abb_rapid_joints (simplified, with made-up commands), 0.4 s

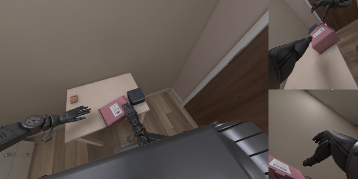R joints -8 28 -60 102 -126 -58 132, 359 -19 937, 92 33 -22, 22 3 97, 71, tips 12 -3 105, 18 81 106, 3 80 106, -11 81 102, -24 81 89. L joints 73 80 -114 110 137 -23 -85, 384 271 899, 8 -17 -98, -40 89 -19, 23, tips 46 -87 62, 22 -120 81, 4 -126 89, -15 -121 82, -34 -105 70. Torso joints 811. Base. Head -15 54. Camera 122 -17 1472, 57 -15 -81, -26 -97 0
T_ROB_R: MoveAbsJ [-7.7,27.6,-59.8,102.1,-125.5,-58.4,131.7], v10, fine, tool0;
T_ROB_R: g_MoveTo 70.7;
T_ROB_R: Set_thumb [12.1,-2.7,104.6];
T_ROB_R: Set_index [17.6,81.0,105.7];
T_ROB_R: Set_middle [3.4,80.3,105.7];
T_ROB_R: Set_ring [-10.7,80.9,102.0];
T_ROB_R: Set_little [-23.6,81.0,89.4];
T_ROB_L: MoveAbsJ [72.7,79.9,-113.7,109.8,137.2,-22.7,-85.3], v10, fine, tool0;
T_ROB_L: g_MoveTo 23.4;
T_ROB_L: Set_thumb [46.2,-87.3,62.4];
T_ROB_L: Set_index [22.4,-120.3,81.5];
T_ROB_L: Set_middle [4.0,-126.3,89.0];
T_ROB_L: Set_ring [-14.9,-121.4,81.6];
T_ROB_L: Set_little [-33.9,-104.7,70.0];
Set_torso [811.1];
Set_base [0.0,0.0,0.0];
Set_head [-15.0,54.0];

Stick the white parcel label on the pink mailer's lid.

T_ROB_R: MoveAbsJ [-7.7,27.5,-59.9,101.9,-125.6,-58.5,131.7], v10, fine, tool0;
T_ROB_R: g_MoveTo 70.4;
T_ROB_R: Set_thumb [12.1,-2.7,104.7];
T_ROB_R: Set_index [17.6,80.1,105.3];
T_ROB_R: Set_middle [3.5,80.5,105.4];
T_ROB_R: Set_ring [-10.6,80.8,102.4];
T_ROB_R: Set_little [-23.4,80.3,89.9];
T_ROB_L: MoveAbsJ [71.6,73.5,-118.0,115.6,129.8,-10.7,-77.3], v150, fine, tool0;
T_ROB_L: g_MoveTo 23.3;
T_ROB_L: Set_thumb [46.3,-87.2,62.9];
T_ROB_L: Set_index [21.7,-119.5,82.2];
T_ROB_L: Set_middle [4.1,-128.7,85.7];
T_ROB_L: Set_ring [-14.1,-121.8,82.1];
T_ROB_L: Set_little [-34.3,-104.5,70.4];
Set_base [-0.1,0.0,0.0];
